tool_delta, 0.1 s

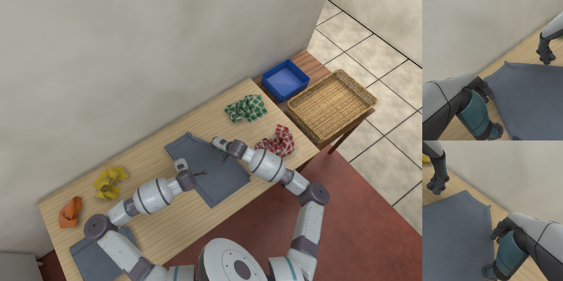R -5 1439 620, -2 100 3, -60 -3 80, 65, tips 22 15 153, 30 100 155, 6 100 154. L -203 1415 484, -1 100 2, 49 2 -87, 64, tips 21 -16 153, 30 -100 155, 6 -101 154. Base. Camera 1500, -3 90 43, 100 4 0

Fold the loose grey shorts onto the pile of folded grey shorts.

R504495507500500502501t500500500i500500500m500500500 L510504515500500495501t500500500i500500500m500500500
